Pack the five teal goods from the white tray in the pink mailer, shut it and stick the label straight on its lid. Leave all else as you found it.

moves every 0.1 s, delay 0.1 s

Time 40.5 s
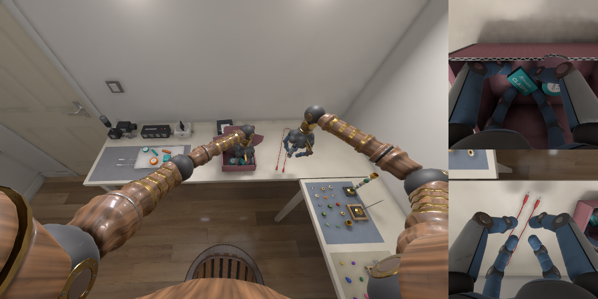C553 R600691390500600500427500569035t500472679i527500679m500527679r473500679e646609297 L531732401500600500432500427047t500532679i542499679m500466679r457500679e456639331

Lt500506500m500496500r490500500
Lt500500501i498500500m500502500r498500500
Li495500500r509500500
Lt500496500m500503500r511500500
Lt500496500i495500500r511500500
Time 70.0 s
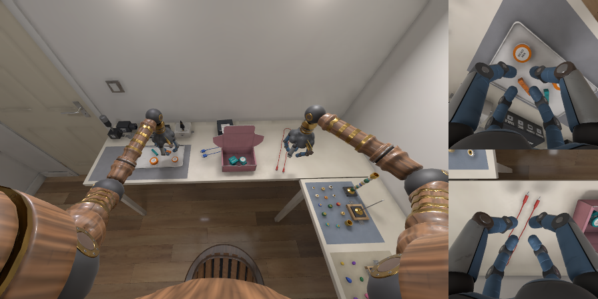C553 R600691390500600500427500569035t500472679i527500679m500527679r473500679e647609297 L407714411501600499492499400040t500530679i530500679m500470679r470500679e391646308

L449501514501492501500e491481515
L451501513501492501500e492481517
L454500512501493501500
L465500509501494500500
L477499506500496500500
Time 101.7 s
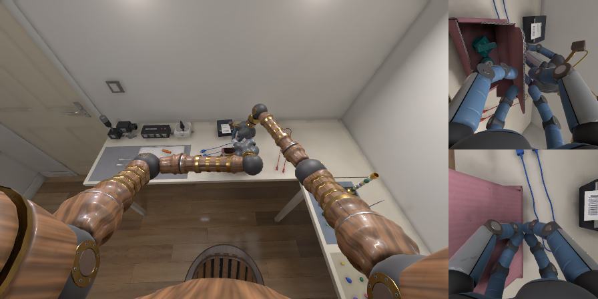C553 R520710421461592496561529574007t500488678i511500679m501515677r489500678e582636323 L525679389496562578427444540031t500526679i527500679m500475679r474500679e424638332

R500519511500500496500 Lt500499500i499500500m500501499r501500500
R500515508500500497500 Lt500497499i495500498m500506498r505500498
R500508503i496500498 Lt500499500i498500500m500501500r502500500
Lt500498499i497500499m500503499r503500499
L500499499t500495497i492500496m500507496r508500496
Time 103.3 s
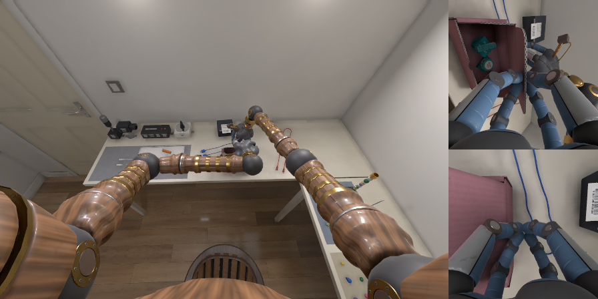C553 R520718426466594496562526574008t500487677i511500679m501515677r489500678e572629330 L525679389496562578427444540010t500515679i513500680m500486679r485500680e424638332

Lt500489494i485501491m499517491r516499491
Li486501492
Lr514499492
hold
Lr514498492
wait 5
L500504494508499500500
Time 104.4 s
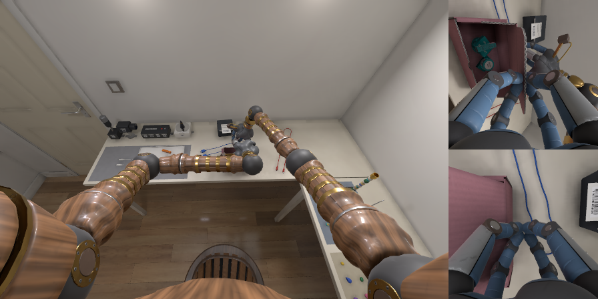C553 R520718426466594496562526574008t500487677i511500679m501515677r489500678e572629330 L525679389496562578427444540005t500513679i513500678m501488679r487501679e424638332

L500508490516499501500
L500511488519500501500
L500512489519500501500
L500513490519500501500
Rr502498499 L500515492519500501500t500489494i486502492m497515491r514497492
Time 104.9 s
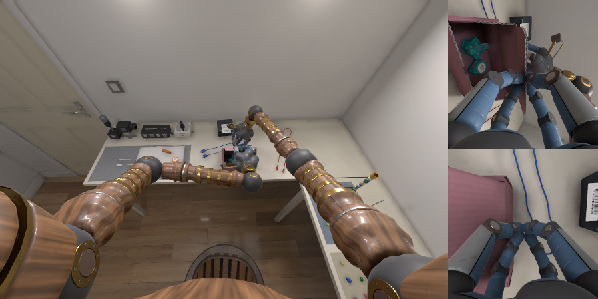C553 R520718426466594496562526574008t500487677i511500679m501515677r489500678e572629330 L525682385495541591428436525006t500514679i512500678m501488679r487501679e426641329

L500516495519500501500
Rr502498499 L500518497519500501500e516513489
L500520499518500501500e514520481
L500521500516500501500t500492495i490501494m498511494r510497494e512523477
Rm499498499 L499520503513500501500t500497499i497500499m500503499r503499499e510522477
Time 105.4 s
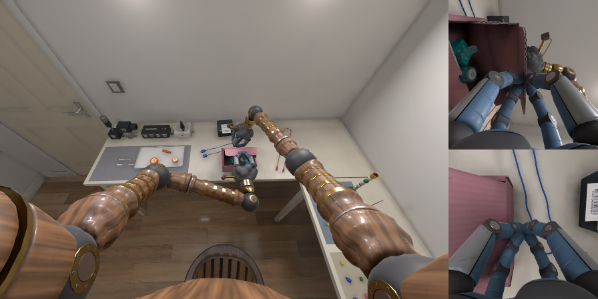C553 R520718427466594496562525574008t500487677i511500679m501515677r490501677e571629331 L525690383494507600429430501005t500514679i512500678m500489678r488501678e432648324

L499518505510500501500t500501500i501500500m500499500r499500500e509518479
L499517507507500500500t500502500i501500500m500498500r498500500e509512486
L499517508t500502500i502500499m500498499r497500500
L498514507498500500500t500503500i502500499m500498499r497499500
L498510506493500500500t500506500i505500499m499493499r494498500
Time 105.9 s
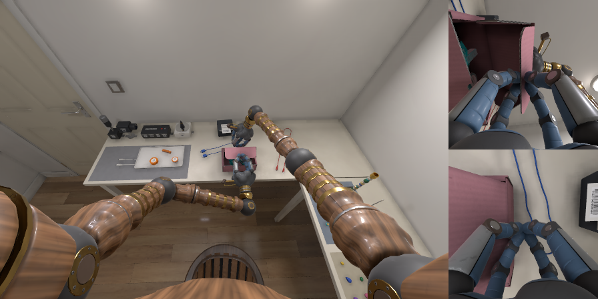C553 R520718427466594496562525574008t500487677i511500679m501515677r491501677e571629331 L525699386494490599429430489011t500516679i515499679m501485679r485504678e438656315

L498504502487500500500t500513500i511501499m498487499r487496500
L498497497483500499500t500519500i517502499m497481499r480495501
L500490494480500498500t500522499i523502498m498477498r473494500
L500486492480500499500t500515500i518501501m500483501r472494500
L500484492480501499500t500507500i510500501m500491501r477495499
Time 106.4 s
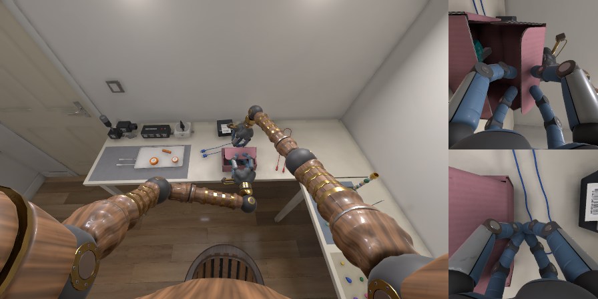C553 R520718427466594496562526574008t500487677i511500679m501515677r490501677e572629331 L525699384494517598428431508056t500539678i536500677m500463677r462501678e429655315

L501483492480500499500t500501501i503500502r487497500
Rr502498499 L500481492480500499500m500500501r504501502
L500480491481500499500r511502501
L500478494481500499500r511502501
L500476498481499499500
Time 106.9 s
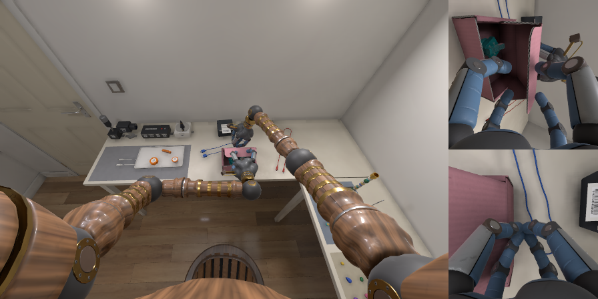C553 R520718426466594496562526574008t500487677i511500679m501515677r490500677e572629330 L525691380495552585428439533065t500542679i543500679m500458679r454499679e425653316

L500476504481499499500e505491512
L500478508481500499500e506487517
L499481513481500499500e505481522
Ri495499497 L499485514482500498500e506482520
L499490509489500499500
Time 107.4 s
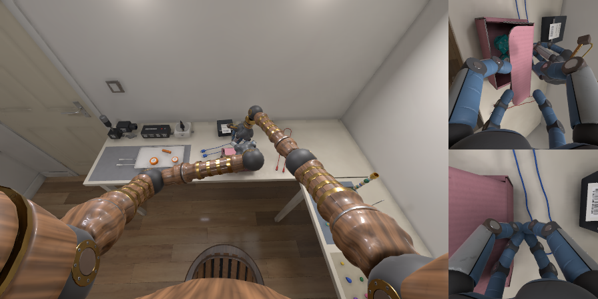C553 R520718426466594496562526574008t500487677i511500679m501515677r490500677e572629330 L525680383496579561426456552064t500542679i542500679m500458679r458499679e427646324

Ri495499498
Ri496499498 L499499498500500500500
L499499498
hold
hold
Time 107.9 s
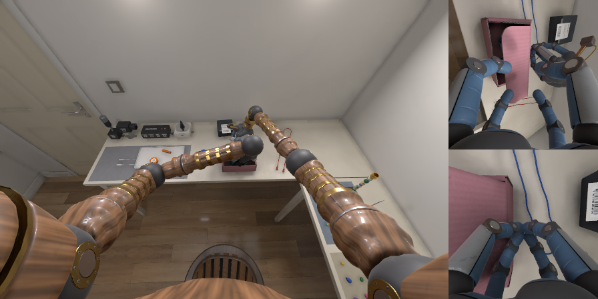C553 R520718426466594496562526574008t500487678i510499678m501515677r490500677e572629330 L525679384497583556426461555064t500542679i542500679m500458679r458499679e428646325

hold
hold
hold
hold
hold
hold
hold
hold
hold
Ri496500498
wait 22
Rr502499499
hold
hold
hold
Ri496499498
hold
hold
hold
hold
hold
hold
hold
hold
hold
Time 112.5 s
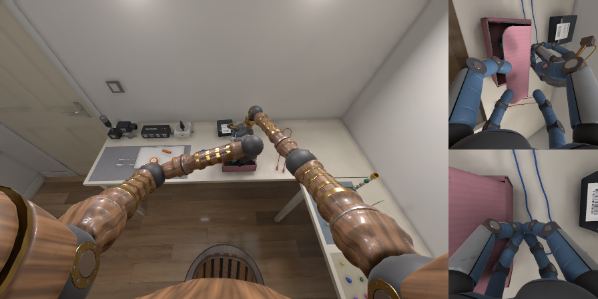C553 R520718426466594496562526574008t500487678i511499679m500515677r490500678e572629330 L525679384497583556426461555064t500542679i542500679m500458679r458499679e428646325

hold
hold
hold
hold
hold
hold
Rr502498499
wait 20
Ri496500498
hold
hold
hold
hold
hold
hold
hold
hold
hold
hold
hold
hold
Ri496499498
hold
hold
L499499505497501500500
L498500511495502500500
L497504512496501499500
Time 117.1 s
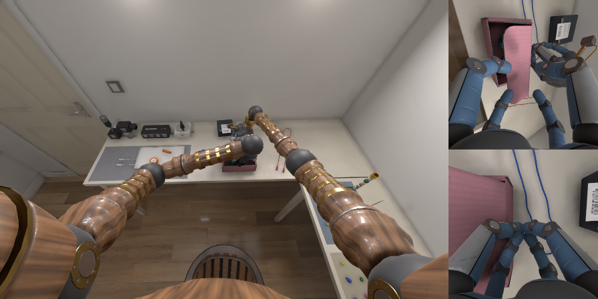C553 R520718426466594496562526574008t500487678i511499679m500515677r490500678e572629330 L525679386497585553427462556064t500542679i542500679m500458679r458499679e428644327

L498509509
L498511504499500500500
L499511499
L500511498i500499500
L500511499
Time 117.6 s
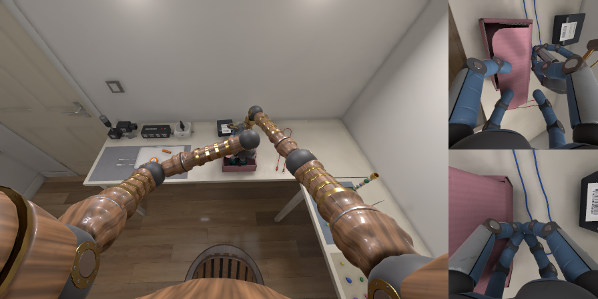C553 R520718426466594496562526574008t500487678i511499679m500515677r490500678e572629330 L524684389498586550427464558064t500542679i542501679m499458679r458499679e428645326

L500511500501500500500
L500511500m501500499
L499511499502500500500i500499499
L499511500503500500500
L500511501503500500500
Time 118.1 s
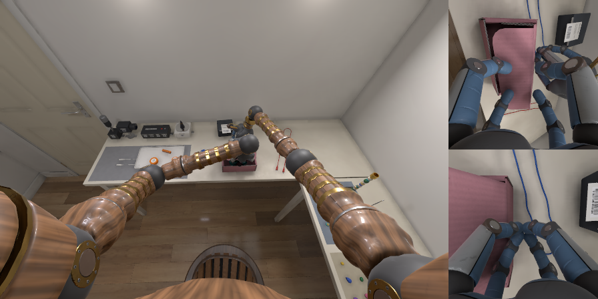C553 R520718426466594496562526574008t500487678i511499679m500515677r490500678e572629330 L524690390498586552427463557064t500542679i541500679m500459678r458499679e427647323

L500511501503500500500m500499501
L500511502504500500500i500499501
L499510502504500500500
L499509501503500500500
L500508499503500500500
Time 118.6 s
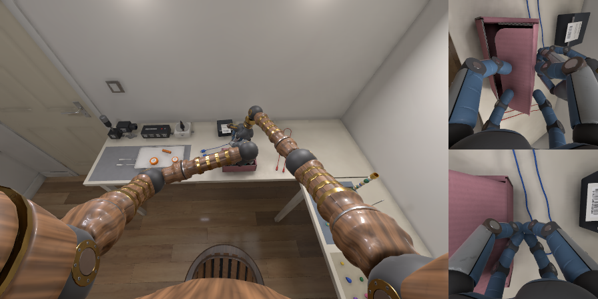C553 R520718426466594496562526574008t500487678i511499679m500515677r490500678e572629330 L524696391498582557427460555064t500542679i541499678m500458678r458499679e426650321

L500505498m500499501
Li501500501
Li501501501
Lm499499501
hold
Li502501501
hold
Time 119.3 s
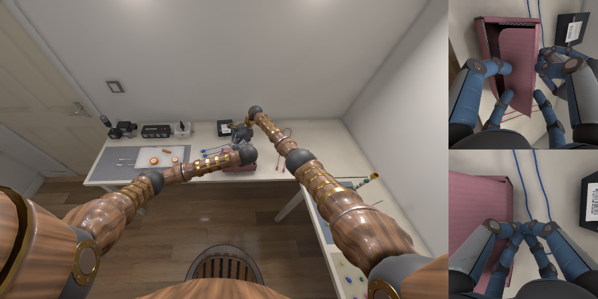C553 R520718426466594496562526574008t500487678i511499679m500515677r490500678e572629330 L524698390498581558427459555064t500542679i541499679m500458679r458500679e426650320

Rr502499499
Li502502500
hold
hold
Lm499499500
hold
hold
Li499500500m499500500
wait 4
Li499500500
Li498500500
hold
hold
hold
Lr501501500
hold
Li498500499m499500499
hold
hold
Li497499500m500501500
L500501499502500500500m500500501
L500506497505500500500m501500501
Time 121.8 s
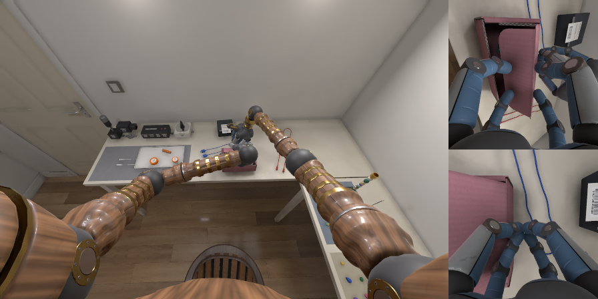C553 R520718426466594496562526574008t500487678i511499679m500515677r490500678e572629330 L524698391497581558427459554065t500542679i542500679m499458678r458501679e426650320

L501510495507499500500r500499500
L501512493509499500500t500499500
Rr502498499 L500513493510500500500
L500513493511500500500i500500499
L500513493511500500500
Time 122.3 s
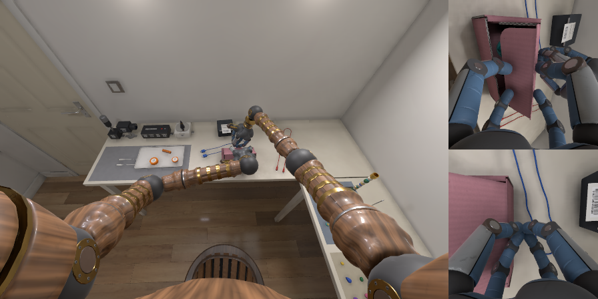C553 R520718427466594496562526574008t500487678i511499679m500515677r490500677e572629330 L524703388497572570427451547064t500542679i540499679m501458679r458500679e425655314

L500513493511500501500i500501500m499500500
L500512494i501501500
L500508495496500500500
L500504496486500499500i501500500r501499500
L500503497481500499500i501500501m498500500
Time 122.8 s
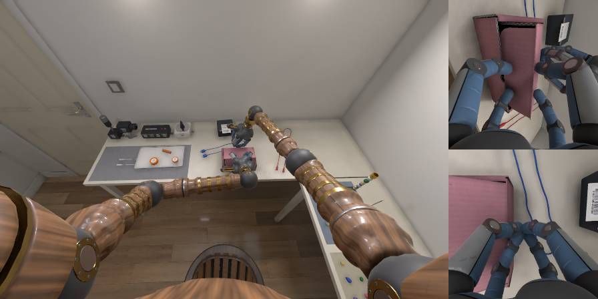C553 R520718427466594496562526574008t500487678i511499679m500515677r490500677e572629331 L524708386496565576427446543065t500542679i541500678m501458679r458500679e425657312

L500505497481500499500t500499499m499500500
L500508497483500499500
L500509497486500499500m501500500r501498500
L500510497490500500500
L500511497494500500500t500501501
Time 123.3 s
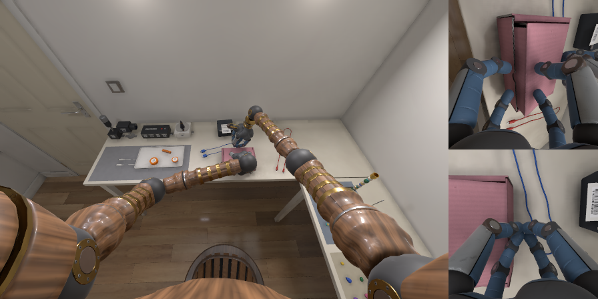C553 R520718426466594496562526574008t500487678i511499679m500515677r490500678e572629330 L525713384498586550426465557063t500541678i542500679m500458679r458501679e428655314

L500511497r501498500
L500510498
L499509499
L500507499r502497500
hold
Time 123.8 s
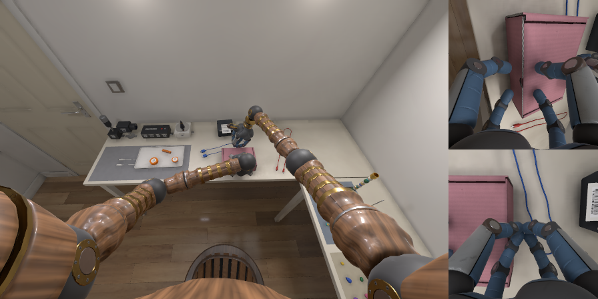C553 R520718426466594496562526574008t500487678i511499679m500515677r490500678e572629330 L525718383498588547426467559064t500542679i542500679m500458679r458501679e428656313

Lr501497500
hold
Lr502496500
hold
hold
Rt500501499 Lr502495500
hold
hold
Rt500502499
hold
Lr502495500
hold
Lr502494500
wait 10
Lr501494500
hold
hold
hold
L500502498
Lt500499500i498500500m500501500
R503492499 L497496497t500493500i493500500m500506500r506498500
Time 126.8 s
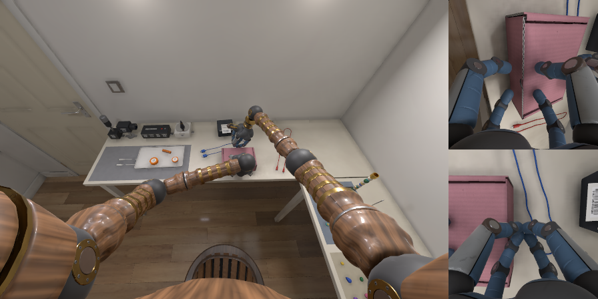C553 R520718426466594496562526574009t500486677i510499679m500514677r490500678e572629330 L525719383498588548426467558064t500542679i542500679m500458679r458500679e428656313

R508482500 L493486497500500501500t500488500i488500500m500512500r512499500e494495505
R519474497 L488475503503500501500t500494500i494500500r511502500
R532470492500500499500e530501494 L484467510506499501500t500494500i494500500m500506500r505502500
R541474487i495499498e535503490 L483472522507498501500t500497499i496500499m500502499r502501499
R546482483499501499500e534506486 L486485536508498501500t500493498i491500497m500506497r506501497
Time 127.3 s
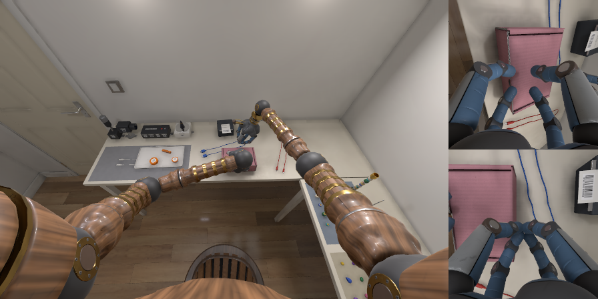C553 R531707425467594497563524574009t500486678i510499679m500514677r490500678e582631327 L519707386497585553426463556043t500531679i532500680m500469679r469500679e423654314

R548488481498501499500e530506485 L487496546508499501500t500499500i499500500m500501500r502500500
R546490481498500499500 L489500547508499501500r500500501
R538491484499500499500 L489501547508498501500i503500501
R527493487499500499500 L489502546508499500500i501500500
R515495492 L488501547508499500500
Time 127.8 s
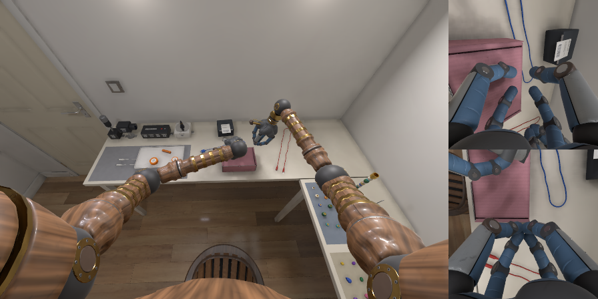C553 R554701416469595496564524573009t500486678i510499679m500514677r490499678e599636317 L512706412493577564425454547039t500529679i530500679m500470679r470500679e422649321

R505497496499500499500 L489502547508499500500
L490502545508499500500
L490502543508499500500e511488514
R500499499 L492502534507499500500e510489512
L494500524505500500500
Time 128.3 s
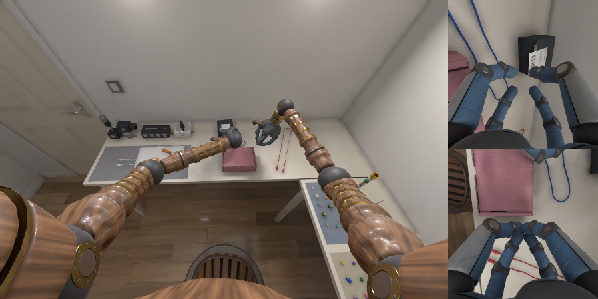C553 R557700415470595495564524573009t500486678i510499679m500514677r490499678e601637315 L507707437491567574424447539039t500529679i530500679m500470679r470500679e426643327

L496499513503500500500
hold
hold
hold
Ri496500498 L500500499
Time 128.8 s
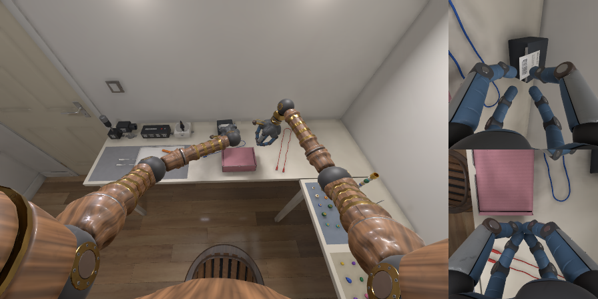C553 R557700415470595495564524573009t500486678i510499679m500514677r490499678e601637316 L505707442491565576424446537039t500529679i530500679m500470679r470500679e428641330

hold
hold
hold
hold
hold
hold
L499499499
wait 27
Ri496499497
hold
hold
hold
hold
hold
hold
hold
hold
hold
hold
hold
hold
hold
hold
hold
hold
L498509505
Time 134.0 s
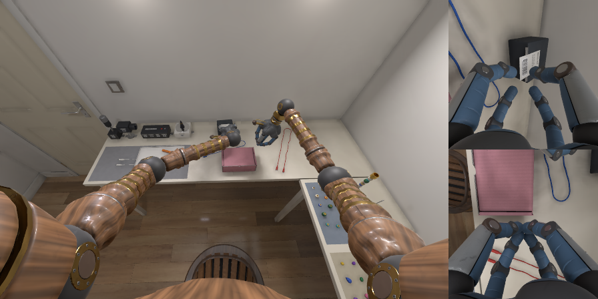C553 R557700415470595495564524573009t500486678i510499678m500514677r490499678e601637315 L506707443491565576424446537039t500529679i530500679m500470679r470500679e428641329

L498519512
L498521516
Ri496500498 L497518518
L496512517
L497505514
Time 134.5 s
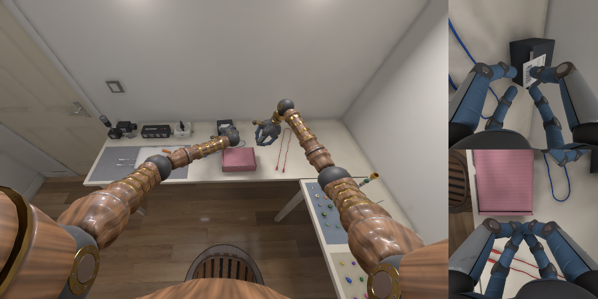C553 R557700415470595495564524573009t500486678i510499678m500514677r490499678e601637315 L505716450490565576425446537039t500529679i530500679m500470679r470500679e435640331

L498500507
hold
hold
L499499499t500497500i497500500m500503500r503500500
Lt500495500i495500500m500505500r505500500
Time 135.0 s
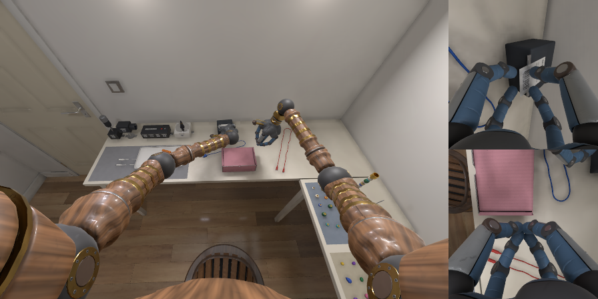C553 R557700415470595495564524573009t500486678i510499678m500514677r490499678e601637315 L504718454491565576424446537039t500529679i530500679m500470679r470500679e438638333

Lt500495500m500505500
Ri496499498 Lt500495500i495500500m500505500r505500500
Lt500495500i495500500m500505500r505500500
Lt500495500i495500500m500505500r505500500
Lt500495500i495500500m500506500r505500500
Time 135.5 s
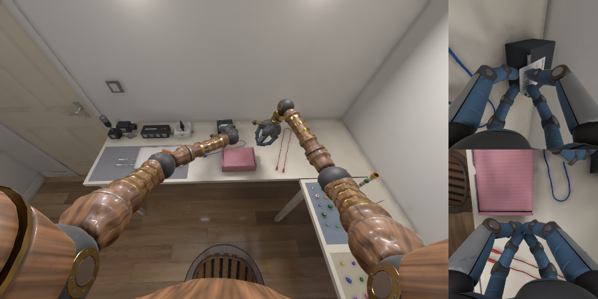C553 R557700415470595495564524573009t500486678i510499678m500514677r490499678e601637315 L504718454491565576424446537026t500522679i523500679m500477679r477500679e438638333

Lt500495500i495500500m500506500r501500500
Lt500495500i494500500m500506500
Lt500499499i494500499m500506499
Lt500500499i496500499m500507499
Lt500495498i495500497m500505497r505500498
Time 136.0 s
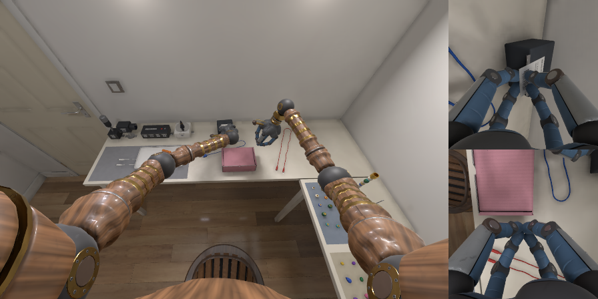C553 R557700415470595495564524573009t500486678i510499678m500514677r490499678e601637316 L504717454491564576425446537014t500517680i517500680m500484680r479500679e438638333

Lt500492497i492500495m500508495r510500495
Lt500491496i491500495m500508494r511500495
Lt500491495i492500495m500508495r510499495
Lt500491495i492500495m500509495
Lm500508495
